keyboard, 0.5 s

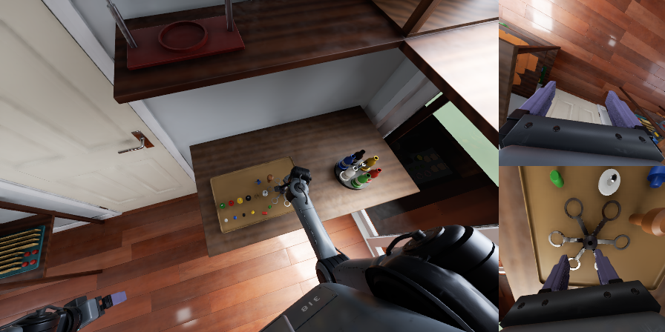R 205 897 269, 0 100 0, -53 0 85, 48. L -447 692 -168, 0 100 0, -85 0 -52, 94. Base. Head -31 66. Camera 944, 0 91 41, 100 0 0

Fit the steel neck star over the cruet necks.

R> a9 f3 w2 q1
